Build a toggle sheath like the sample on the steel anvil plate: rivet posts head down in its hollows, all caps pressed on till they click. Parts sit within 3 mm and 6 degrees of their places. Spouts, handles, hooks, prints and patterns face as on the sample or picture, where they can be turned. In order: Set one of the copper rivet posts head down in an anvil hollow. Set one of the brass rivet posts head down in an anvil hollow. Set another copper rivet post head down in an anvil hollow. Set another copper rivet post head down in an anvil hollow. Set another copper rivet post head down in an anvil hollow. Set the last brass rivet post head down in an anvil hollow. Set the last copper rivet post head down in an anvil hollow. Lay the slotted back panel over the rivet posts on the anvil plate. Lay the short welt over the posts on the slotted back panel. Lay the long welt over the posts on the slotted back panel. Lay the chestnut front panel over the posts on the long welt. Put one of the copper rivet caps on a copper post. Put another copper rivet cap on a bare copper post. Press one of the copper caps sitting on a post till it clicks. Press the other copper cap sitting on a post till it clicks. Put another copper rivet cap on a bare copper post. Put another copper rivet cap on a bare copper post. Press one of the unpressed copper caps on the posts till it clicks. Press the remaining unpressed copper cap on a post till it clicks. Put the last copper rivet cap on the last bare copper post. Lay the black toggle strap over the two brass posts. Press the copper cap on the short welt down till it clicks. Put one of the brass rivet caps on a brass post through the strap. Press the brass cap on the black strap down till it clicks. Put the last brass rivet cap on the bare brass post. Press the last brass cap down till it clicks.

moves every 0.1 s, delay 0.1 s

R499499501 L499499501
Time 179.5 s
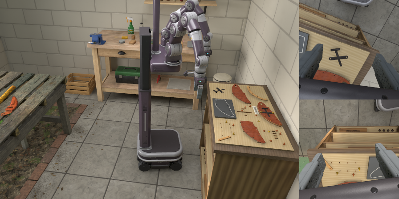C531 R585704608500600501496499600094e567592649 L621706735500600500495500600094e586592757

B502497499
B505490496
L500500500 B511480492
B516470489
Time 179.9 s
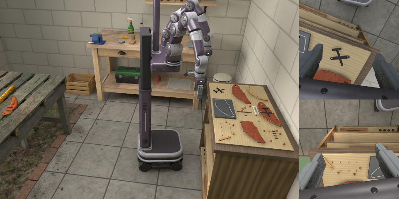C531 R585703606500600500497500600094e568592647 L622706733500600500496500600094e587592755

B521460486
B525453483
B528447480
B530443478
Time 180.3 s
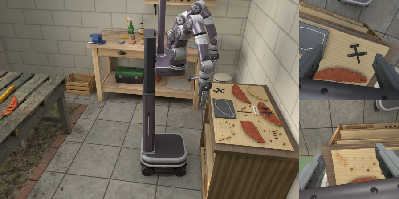C531 R589703585500600501502499600094e573592630 L632706711500600500501500600094e597592737

B530441478
B531440478
B530442479
B529446479
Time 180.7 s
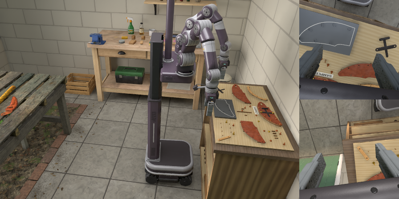C531 R593704556500600501508499600094e580592603 L644706679500600501507500600094e611592708

B526451481
B522458484
B518465488
B514474491
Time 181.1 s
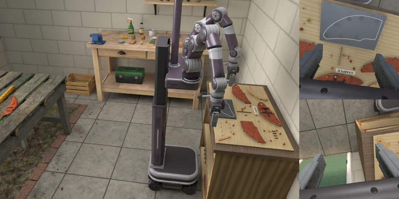C531 R595704534500600501513499599094e584592580 L653706653500600501513499599094e621592683

B508485494
hold
hold
hold
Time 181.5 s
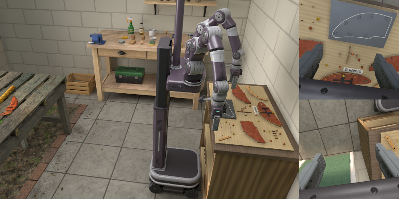C531 R595704527500600501515499599094e585592572 L654706646500600501514499599094e624592675

hold
hold
hold
hold
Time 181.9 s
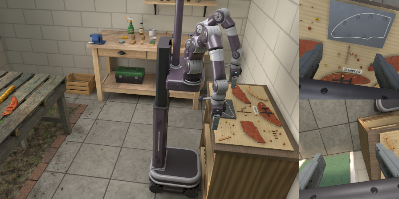C531 R595704528500600501515499599094e585592571 L654706647500600500514500599094e624592674

hold
hold
hold
hold
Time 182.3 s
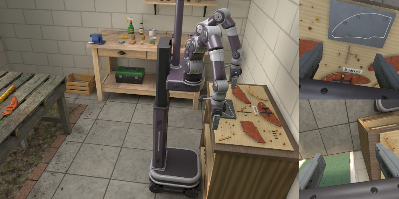C531 R595703528500600501515499599094e585592571 L654706647500600500514500599094e624592674

R499501500 L499501500
R499506501e500507499 L500506501e500507500
R500512501e500513500 L500512501e500513500
R500516502e500519500 L499517502e499518500
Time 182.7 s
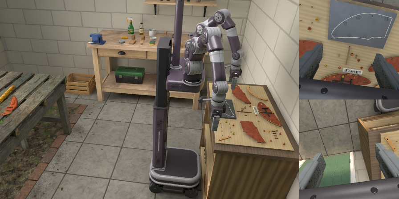C531 R595706528500600501515499599094e585593571 L654708647500600500514500599094e624593674

R500520501e500521499 L499521501e500521499
R499526501e501525496 L499526501e502525497
R499524501e500524498 L500524501e502523498
R499520501e500521500 L500521501e500521500
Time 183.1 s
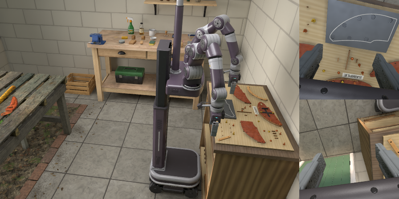C531 R595716528500600501515499599094e586602570 L654718647500600501514500599094e625602674

R500518501e500520500 L499519501e499521500
R499520502e500522499 L499520502e499521500
R499520501e500522500 L499520501e500521500
R499521501e500522499 L500521501e500522499
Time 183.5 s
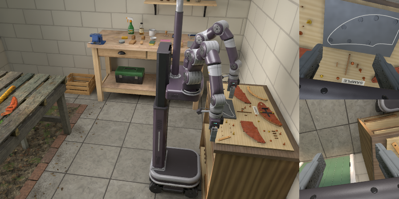C531 R595725528500600501515499599094e586612570 L654727647500600500514500599094e625612674

R500521501e500522499 L500521501e500522499
R500520501e500522500 L499521501e500521500
R499519501e500521500 L499520501e499521500
R499520501e500521500 L499520501e500521500
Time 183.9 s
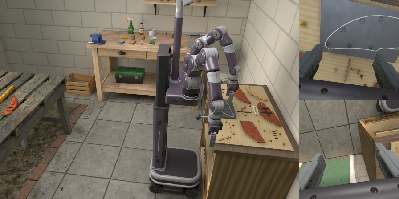C531 R595733528500600501515499599094e586621570 L654735647500600500514500599094e625621674

R499519501e500521500 L500519501e500520500
R500519501e500521500 L500520501e500521500
R500520501e500521500 L499521501e500522500
R500519501e500521500 L499520501e499521500
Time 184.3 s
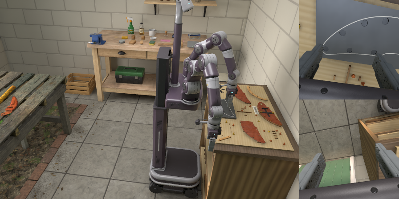C531 R595743528500600501515499599094e586630570 L654745647500600500514500599094e625630674

R499516501e499519502 L499516501e498518502
R499511501e499515503 L500510501e497514503
L500504502
hold
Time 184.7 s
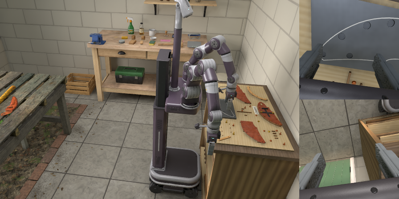C531 R595749528500600501515499599094e585638571 L654751647500600500514500599094e624638674

L499500501
hold
hold
R504500506500500500460 L507501503500501500460
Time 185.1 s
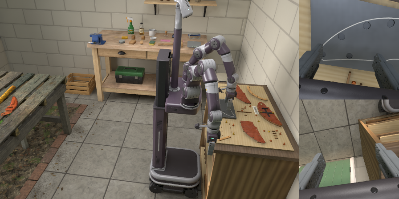C531 R595749528500600501515499599094e585638571 L654751647500600500514500599094e624638674

R510501512500500500460 L517502506500502500460
R521502521500500500460 L532503511500504500460
R531502528500500500460 L545504515500505500460
R538503535500500500468 L555505517500506500466
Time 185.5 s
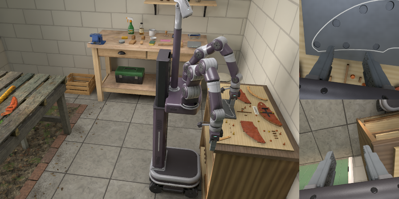C531 R600750532500600501515499599053e588637574 L661752649500600501517500599054e629640675

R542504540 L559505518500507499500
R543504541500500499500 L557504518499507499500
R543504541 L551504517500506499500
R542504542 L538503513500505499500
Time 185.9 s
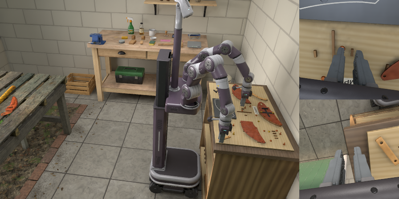C531 R619752550499600500515500599021e597636581 L688755657499600500527501596020e642648679

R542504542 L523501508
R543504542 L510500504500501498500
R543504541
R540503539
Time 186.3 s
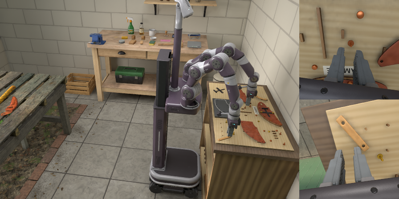C531 R637754567499600500515501599021e607637589 L697755660500600500531500595020e648654681

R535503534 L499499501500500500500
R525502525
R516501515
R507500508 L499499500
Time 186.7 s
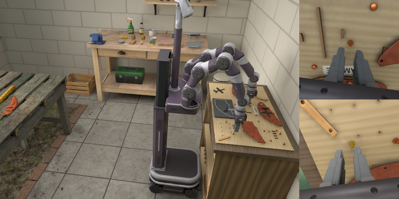C531 R649755578499600500515501599021e616639595 L697755660500600500531500595020e648653681

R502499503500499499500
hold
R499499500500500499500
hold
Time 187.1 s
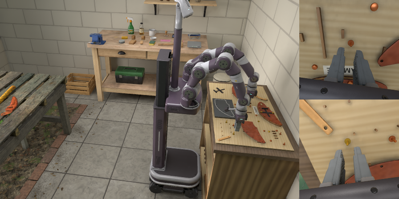C531 R651756580500600500514500599021e617639596 L697755660500600500531500595020e648654681

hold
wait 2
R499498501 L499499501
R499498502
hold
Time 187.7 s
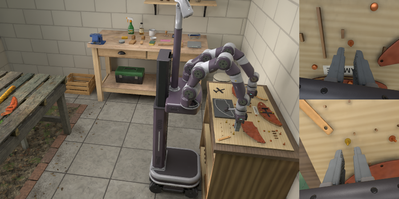C531 R651755580500600500515500599021e616639596 L697755660500600500531500595020e648654681

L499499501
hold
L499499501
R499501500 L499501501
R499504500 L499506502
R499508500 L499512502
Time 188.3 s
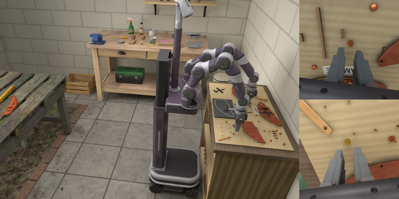C531 R651756580500600500515500599021e616639596 L697756660500600500531500595020e648654681

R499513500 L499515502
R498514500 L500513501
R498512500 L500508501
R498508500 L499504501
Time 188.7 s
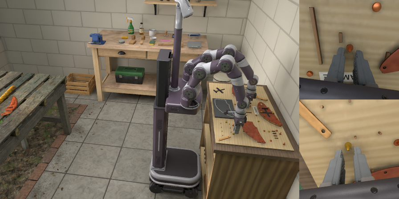C531 R651761580500600500515500599021e619642595 L697762661500600500531500595020e650657680

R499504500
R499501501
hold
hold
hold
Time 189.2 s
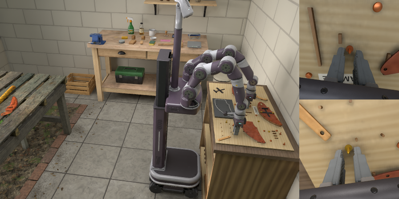C531 R651763580500600500515500599021e621644594 L697762661500600500531500595020e650657680

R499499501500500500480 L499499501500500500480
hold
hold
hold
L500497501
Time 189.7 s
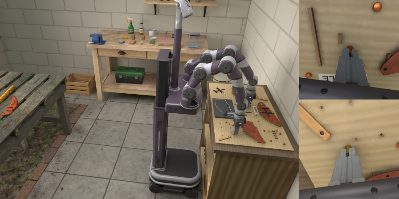C531 R651763580500600500515500599003e621644594 L697762661500600500531500595004e650657680

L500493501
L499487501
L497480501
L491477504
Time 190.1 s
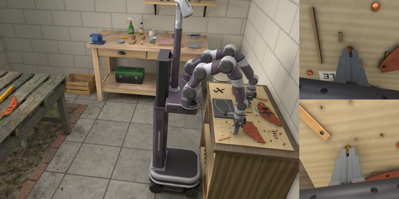C531 R651763580500600500515500599003e621644594 L697760661500600500531500595004e649656681

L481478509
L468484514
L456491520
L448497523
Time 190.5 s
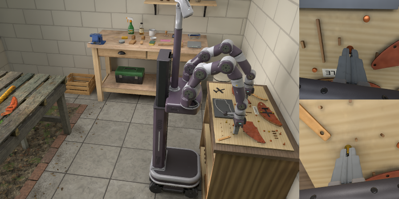C531 R651763580500600500515500599003e621644594 L689751664501600500531500595004e642646684

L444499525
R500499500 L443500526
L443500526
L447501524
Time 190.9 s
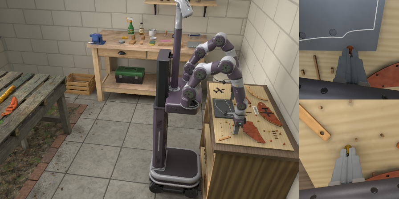C531 R651763580500600500515500599003e621644594 L667751673501600500531500595004e630636689

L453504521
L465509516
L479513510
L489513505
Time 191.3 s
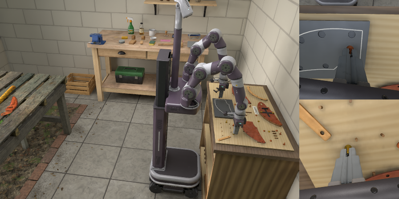C531 R651763580500600500515500599003e621644594 L648753682500600500531500595004e622632693

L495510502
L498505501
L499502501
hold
